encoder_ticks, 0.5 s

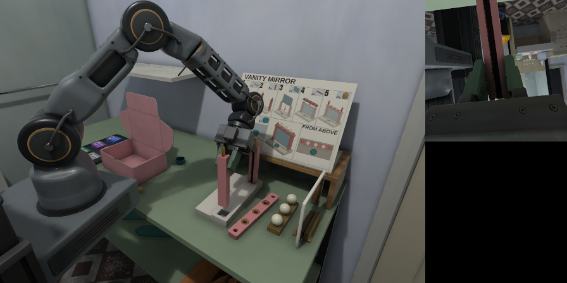R joints 45 40 95 -26 86 153, 274 -333 189, -72 9 -69, -12 -99 -1, 26. Torso joints 525. Base. Camera -261 -525 523, 83 36 -42, 39 -92 -1
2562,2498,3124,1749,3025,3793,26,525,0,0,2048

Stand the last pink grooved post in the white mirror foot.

2568,2551,3093,1769,3035,3832,0,525,0,0,2048
